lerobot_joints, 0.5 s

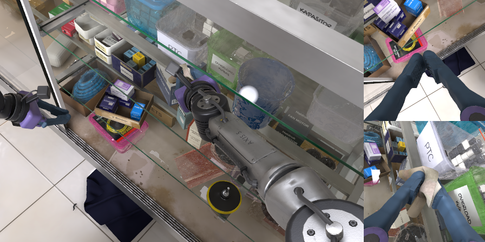R joints 86 -7 -120 57 2 -9 -99, 642 193 330, 56 71 -42, 82 -43 37, 2. L joints -11 9 30 108 46 -71 132, 424 413 171, 66 -24 -72, -34 -94 0, 0. Torso joints 24. Camera 195 -102 906, 48 31 -82, 63 -77 8
{"right_j1.pos": 85.5, "right_j2.pos": -7.4, "right_j3.pos": -120.3, "right_j4.pos": 56.6, "right_j5.pos": 2.3, "right_j6.pos": -9.2, "right_j7.pos": -98.6, "right_grip.pos": 2, "left_j1.pos": -11.4, "left_j2.pos": 8.9, "left_j3.pos": 30.2, "left_j4.pos": 107.7, "left_j5.pos": 45.5, "left_j6.pos": -70.7, "left_j7.pos": 132.0, "left_grip.pos": 0, "t1.pos": 23.5}

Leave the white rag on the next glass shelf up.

{"right_j1.pos": 83.1, "right_j2.pos": -12.8, "right_j3.pos": -127.9, "right_j4.pos": 47.7, "right_j5.pos": 9.7, "right_j6.pos": -4.6, "right_j7.pos": -94.2, "right_grip.pos": 0, "left_j1.pos": -11.4, "left_j2.pos": 8.9, "left_j3.pos": 30.2, "left_j4.pos": 107.7, "left_j5.pos": 45.6, "left_j6.pos": -70.7, "left_j7.pos": 131.9, "left_grip.pos": 0, "t1.pos": 23.6}
